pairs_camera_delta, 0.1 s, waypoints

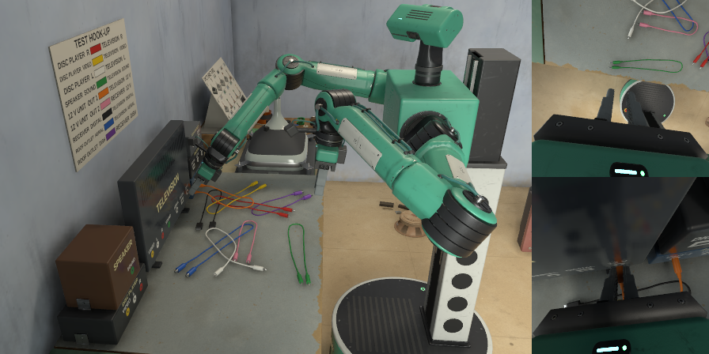R -243 42 1589, -56 71 43, 12 -44 89, 10. L 129 25 1153, -12 88 46, 12 -45 89, 22. Base. Camera 809, -2 -90 -44

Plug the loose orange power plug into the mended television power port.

R: position x=-11 y=-1 z=+2 rotation rx=+0.0 ry=-0.3 rz=+0.5 grip=-10 | L: position x=-1 y=+0 z=+0 | base forward=+0 left=+0 turn_left=+0.0
